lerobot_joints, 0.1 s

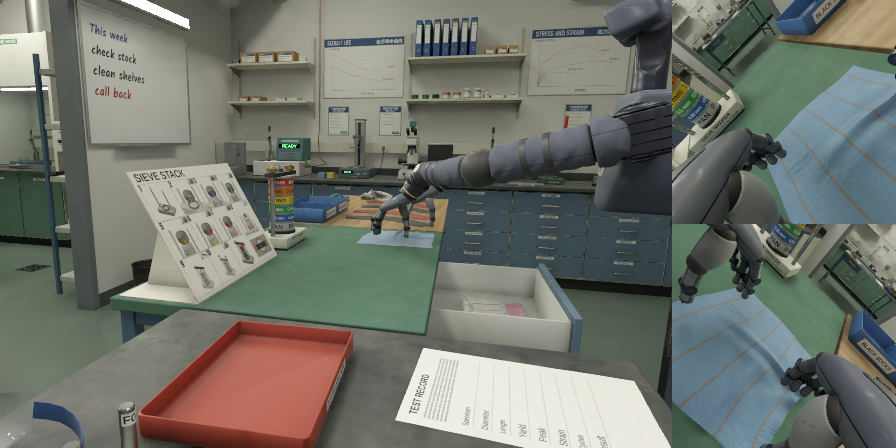R joints 72 46 -81 77 72 -46 11, 666 -249 864, 0 0 -100, 92 40 0, 70, tips 15 4 125, 21 89 126, 4 89 125, -13 90 122, -27 91 109. L joints 75 -3 -85 49 41 -64 62, 698 -58 860, 1 0 -100, -100 -1 -1, 80, tips 15 1 124, 21 -95 126, 4 -94 125, -12 -95 122, -28 -96 107. Torso joints 674. Base. Camera 184 1332 1150, 45 -87 -18, -89 -46 1
{"right_j1.pos": 71.9, "right_j2.pos": 45.7, "right_j3.pos": -81.4, "right_j4.pos": 77.2, "right_j5.pos": 72.4, "right_j6.pos": -46.1, "right_j7.pos": 10.6, "right_grip.pos": 73, "right_thumb_x.pos": 14.9, "right_thumb_y.pos": 4.2, "right_thumb_z.pos": 124.6, "right_index_x.pos": 20.6, "right_index_y.pos": 88.8, "right_index_z.pos": 125.9, "right_middle_x.pos": 4.2, "right_middle_y.pos": 88.8, "right_middle_z.pos": 125.0, "right_ring_x.pos": -12.7, "right_ring_y.pos": 89.5, "right_ring_z.pos": 121.7, "right_little_x.pos": -27.5, "right_little_y.pos": 91.1, "right_little_z.pos": 108.6, "left_j1.pos": 74.5, "left_j2.pos": -3.0, "left_j3.pos": -84.5, "left_j4.pos": 49.2, "left_j5.pos": 41.2, "left_j6.pos": -63.7, "left_j7.pos": 62.1, "left_grip.pos": 84, "left_thumb_x.pos": 14.6, "left_thumb_y.pos": 1.0, "left_thumb_z.pos": 124.3, "left_index_x.pos": 21.0, "left_index_y.pos": -94.5, "left_index_z.pos": 125.6, "left_middle_x.pos": 3.8, "left_middle_y.pos": -94.3, "left_middle_z.pos": 124.9, "left_ring_x.pos": -12.2, "left_ring_y.pos": -94.7, "left_ring_z.pos": 121.6, "left_little_x.pos": -28.2, "left_little_y.pos": -95.9, "left_little_z.pos": 106.7, "t1.pos": 674.2, "forward.pos": 0.0, "left.pos": 0.0, "turn_left.pos": 0.0}

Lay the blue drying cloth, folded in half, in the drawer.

{"right_j1.pos": 72.2, "right_j2.pos": 42.5, "right_j3.pos": -80.9, "right_j4.pos": 72.1, "right_j5.pos": 73.3, "right_j6.pos": -46.1, "right_j7.pos": 8.3, "right_grip.pos": 73, "right_thumb_x.pos": 14.9, "right_thumb_y.pos": 4.3, "right_thumb_z.pos": 124.7, "right_index_x.pos": 20.5, "right_index_y.pos": 89.0, "right_index_z.pos": 125.9, "right_middle_x.pos": 4.2, "right_middle_y.pos": 89.0, "right_middle_z.pos": 125.7, "right_ring_x.pos": -12.4, "right_ring_y.pos": 89.9, "right_ring_z.pos": 121.8, "right_little_x.pos": -27.7, "right_little_y.pos": 90.6, "right_little_z.pos": 108.8, "left_j1.pos": 74.5, "left_j2.pos": -3.0, "left_j3.pos": -84.5, "left_j4.pos": 49.2, "left_j5.pos": 41.3, "left_j6.pos": -63.7, "left_j7.pos": 62.1, "left_grip.pos": 83, "left_thumb_x.pos": 14.3, "left_thumb_y.pos": 1.3, "left_thumb_z.pos": 124.3, "left_index_x.pos": 21.0, "left_index_y.pos": -94.6, "left_index_z.pos": 125.5, "left_middle_x.pos": 3.8, "left_middle_y.pos": -94.4, "left_middle_z.pos": 124.9, "left_ring_x.pos": -12.1, "left_ring_y.pos": -94.8, "left_ring_z.pos": 121.4, "left_little_x.pos": -28.5, "left_little_y.pos": -95.5, "left_little_z.pos": 107.1, "t1.pos": 674.2, "forward.pos": 0.1, "left.pos": 0.0, "turn_left.pos": 0.0}
